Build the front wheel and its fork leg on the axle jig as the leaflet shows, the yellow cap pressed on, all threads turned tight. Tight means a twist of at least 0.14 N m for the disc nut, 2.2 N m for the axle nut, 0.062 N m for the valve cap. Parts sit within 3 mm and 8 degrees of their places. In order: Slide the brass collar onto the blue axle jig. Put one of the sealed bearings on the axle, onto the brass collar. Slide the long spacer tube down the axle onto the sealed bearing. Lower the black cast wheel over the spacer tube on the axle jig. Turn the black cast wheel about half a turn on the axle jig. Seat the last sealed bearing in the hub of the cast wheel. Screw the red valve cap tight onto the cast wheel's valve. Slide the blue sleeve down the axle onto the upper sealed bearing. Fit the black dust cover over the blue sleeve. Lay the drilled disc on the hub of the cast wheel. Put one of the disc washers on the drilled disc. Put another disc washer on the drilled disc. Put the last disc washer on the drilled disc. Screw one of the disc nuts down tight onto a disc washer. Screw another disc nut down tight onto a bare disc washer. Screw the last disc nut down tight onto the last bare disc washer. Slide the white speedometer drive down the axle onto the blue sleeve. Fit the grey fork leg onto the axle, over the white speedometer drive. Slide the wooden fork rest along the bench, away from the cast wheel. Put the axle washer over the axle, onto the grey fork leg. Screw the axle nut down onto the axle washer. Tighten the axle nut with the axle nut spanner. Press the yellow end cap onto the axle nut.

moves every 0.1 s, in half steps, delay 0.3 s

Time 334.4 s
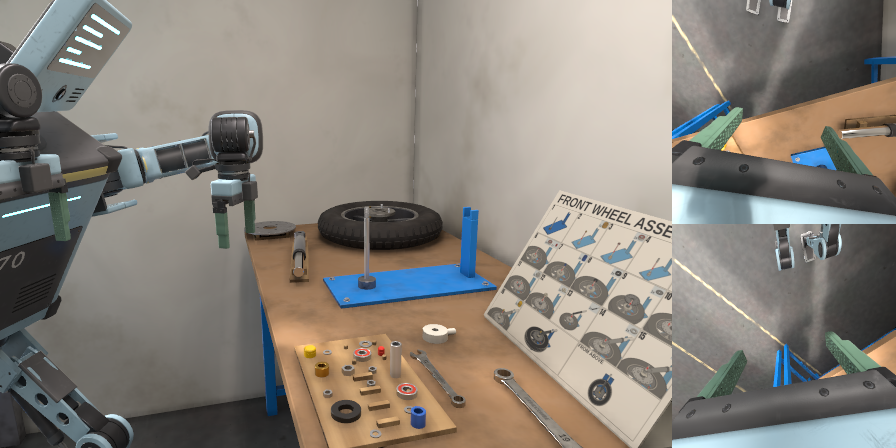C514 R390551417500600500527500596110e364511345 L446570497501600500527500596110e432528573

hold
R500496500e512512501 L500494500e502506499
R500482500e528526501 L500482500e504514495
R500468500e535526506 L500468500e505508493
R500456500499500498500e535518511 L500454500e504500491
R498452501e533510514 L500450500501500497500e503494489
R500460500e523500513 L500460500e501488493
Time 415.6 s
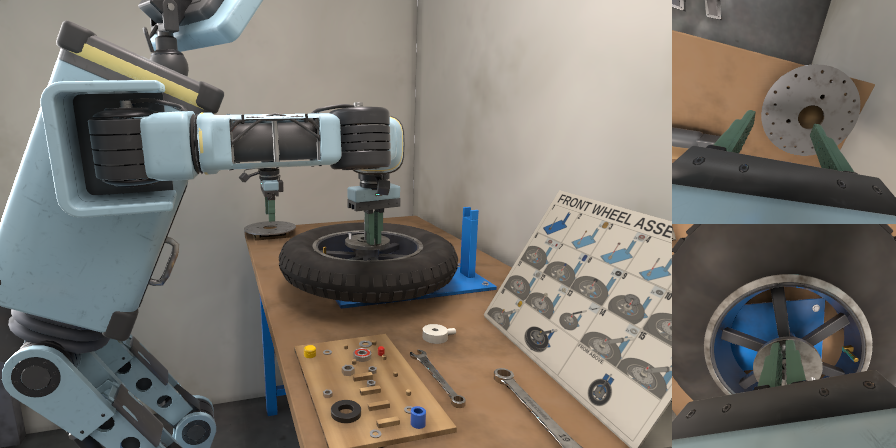C514 R520580519500600499410500456007e509515444 L444594646498600505475494597077e373515626

R515502519501438497500
R514502522500438500500
R510502524500438500500
R509502525502440499500e492500523
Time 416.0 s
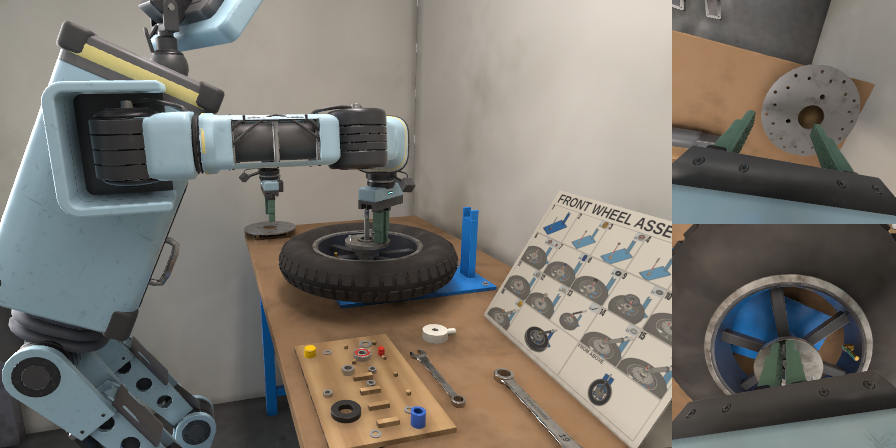C514 R524580522501600499439499420007e508516448 L444594647498600505475494597077e373516626

R505502527502440499500e491498525
R502502526502446499500e492502523
R499502523502454499500e492504515
R499502519503466501500e494502514
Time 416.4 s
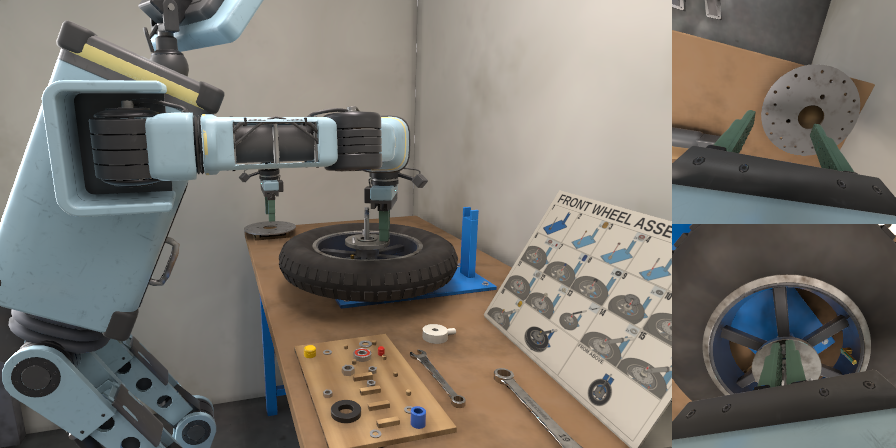C514 R526580526500600498482498402007e506517453 L444594647498600505475494597077e373515626

R498502513503478501500
hold
R499502503500498500500
hold
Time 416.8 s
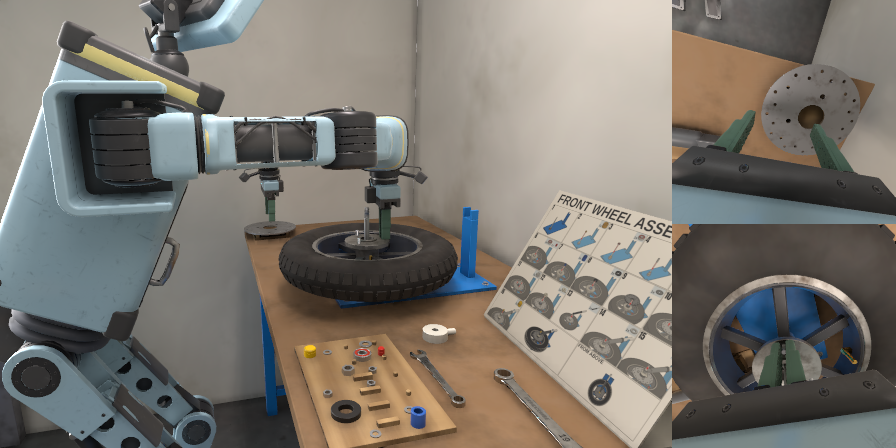C514 R526580530501600499517499401007e504517457 L444594647498600505475494597077e373515626

L500500500
hold
hold
R500502500500498500500
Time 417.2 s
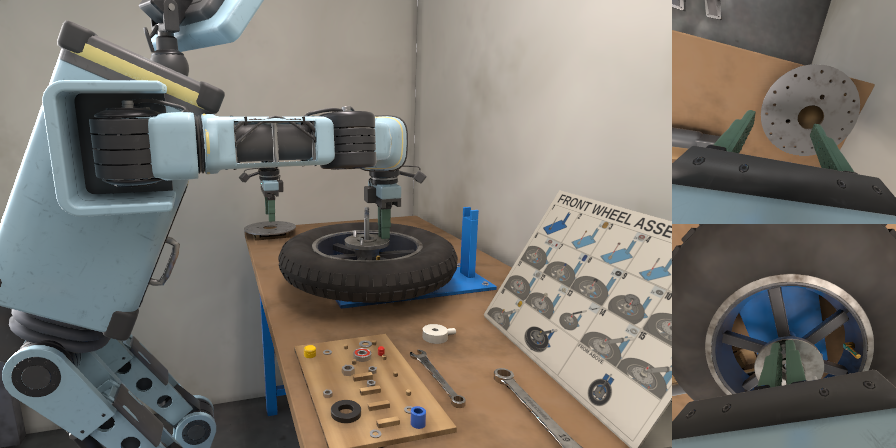C514 R526580531501600500521499402007e504517457 L444594647498600505475495597077e373515626

R500502500500494500500
R499502503500492500500
R500502504500490500500
R498502505500490500500
R498502505500492500500
hold
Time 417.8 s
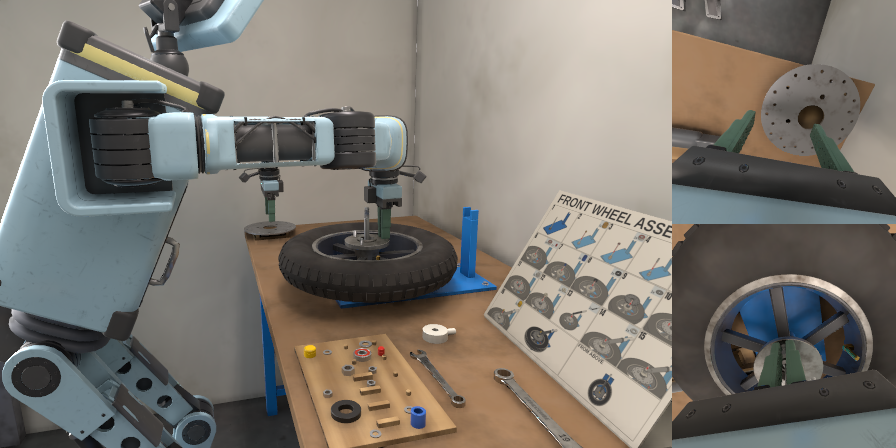C514 R526580531501600499525499403007e504517457 L444594647498600505475494597077e373515626

hold
hold
hold
hold
R498502505501498502500
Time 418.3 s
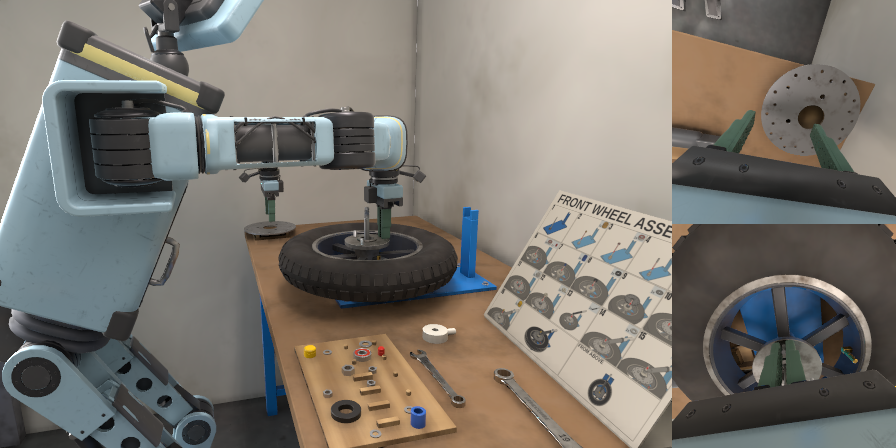C514 R526580531501600499529499404007e504517458 L444594647498600505475494597077e373515626

R497502506501494502500
R498502508502490499500
R497502511502486499500
R496502509503488501500
R496502509503490501500
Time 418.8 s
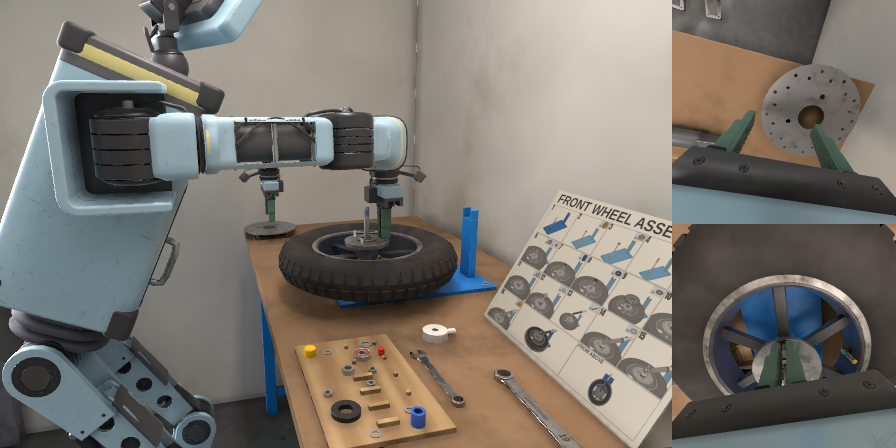C514 R526580532501600499532499405007e504517459 L444594647498600505475494597077e373515626

hold
hold
hold
hold
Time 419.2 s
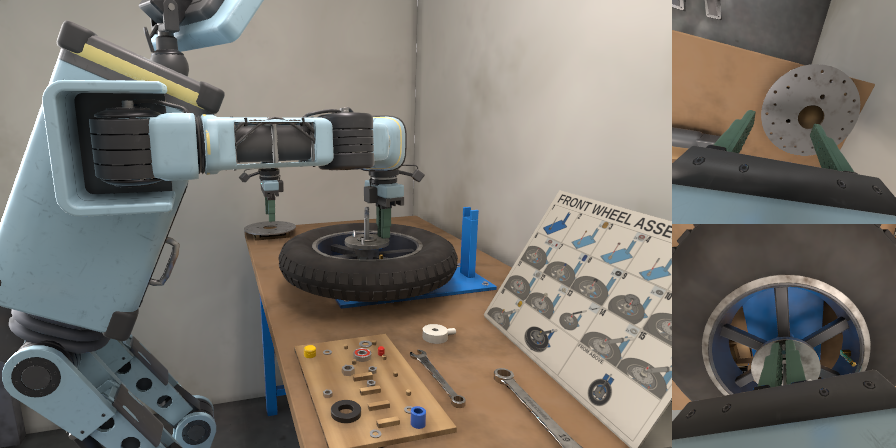C514 R526580532501600499540498408007e503517459 L444594647498600505475494597077e373515626

hold
R497502506501500502515
hold
hold
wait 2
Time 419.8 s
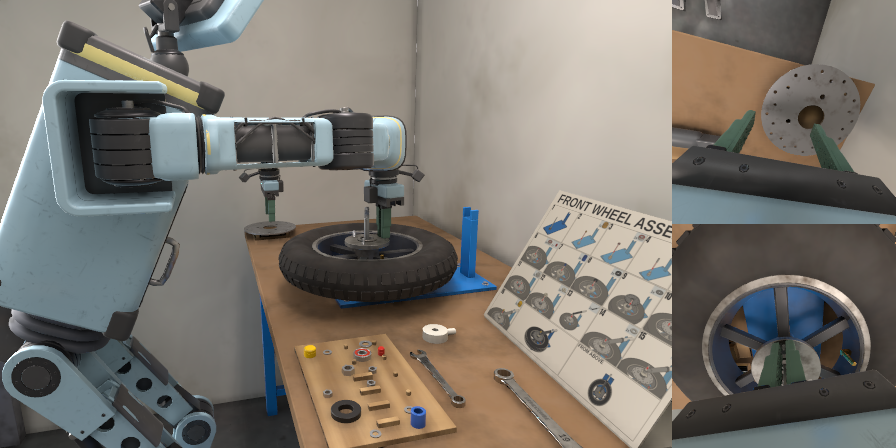C514 R526580532501600499540499408011e503518459 L444594647498600505475494597077e373515626

hold
hold
R500486500
R500470500
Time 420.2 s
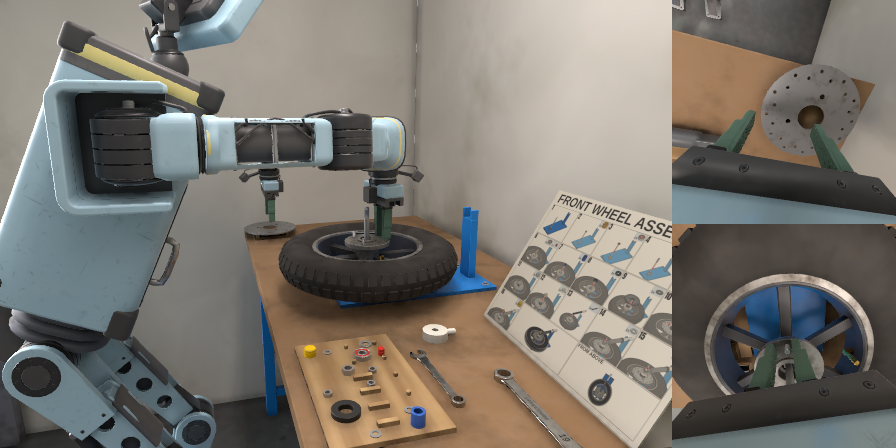C514 R526580533500600499540499408022e503518460 L444594647498600505475494597077e373515626

R500448500
R500432500
R501422497e499454494
R499424489500500500503e501450486
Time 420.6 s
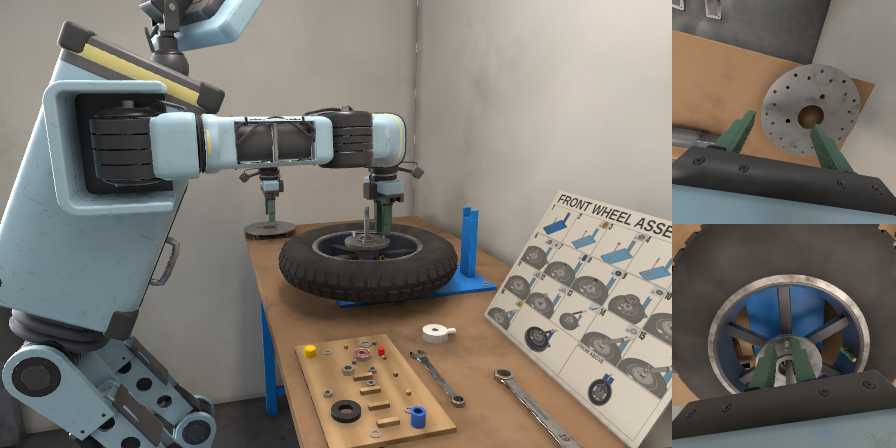C514 R526577533500600499540499408022e503516459 L444594647498600505475495597077e373515626

R495440469e512464462
R490464447500500500504
R485492424
R482516410501500502504
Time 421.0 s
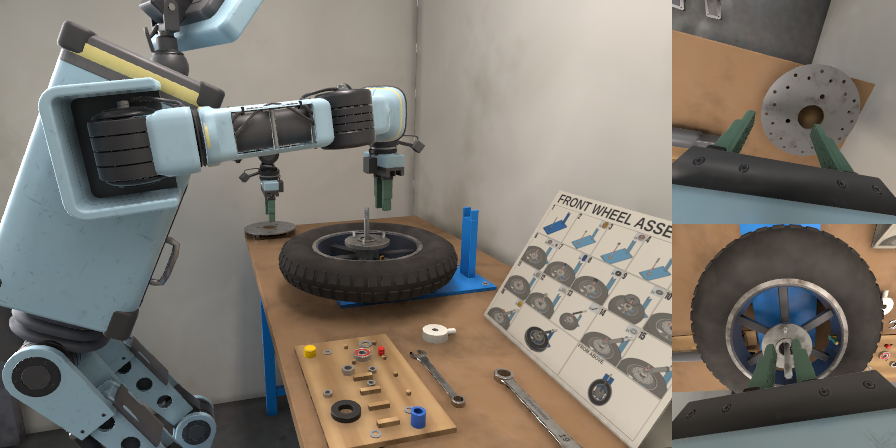C514 R525561532501600500540499408025e504507458 L444594647498600505475495597077e373515626

R481532406e521512398
R482540407498500501503e512512403
R481544408498500501500e506518404
R481544408501500502503e500520407
